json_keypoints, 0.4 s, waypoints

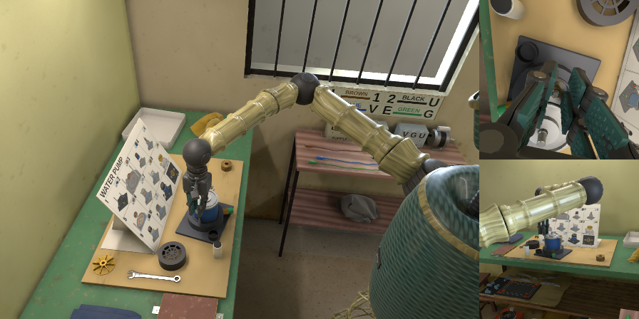R 767 -90 151, 0 5 -100, 100 -5 0, 17. Base. Camera 474 679 1065, 16 -75 -65, -97 -24 5
{"arm": {"points": [766.7, -96.1, 271.2, 748.5, -89.1, 151.3, 785.1, -91.0, 151.3]}, "base": [0.0, 0.0, 0.000]}

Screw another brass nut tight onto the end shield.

{"arm": {"points": [763.4, -86.4, 270.9, 745.7, -79.5, 151.0, 781.6, -81.4, 151.0]}, "base": [0.1, 0.0, 0.000]}
